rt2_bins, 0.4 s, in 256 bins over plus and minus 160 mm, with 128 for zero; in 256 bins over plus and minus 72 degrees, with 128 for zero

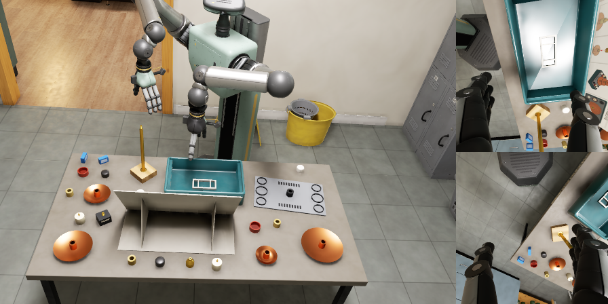R 481 32 268, 0 0 -100, 0 100 0, 126, tips 0 -75 145, 23 74 147, 0 74 147, -23 74 147. L 417 299 180, 1 0 -100, 77 64 0, 126, tips 0 76 145, 23 -74 147, 0 -74 147, -23 -74 147. Base. Camera 1233 1286 1245, -55 -53 -65, -75 65 9

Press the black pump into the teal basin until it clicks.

0 129 128 128 128 128 128 0 128 128 128 128 128 128 128 128 128 128 128 128 129 128 128 128 128 128 0 128 128 128 128 128 128 128 128 128 128 128 128 190 121 128
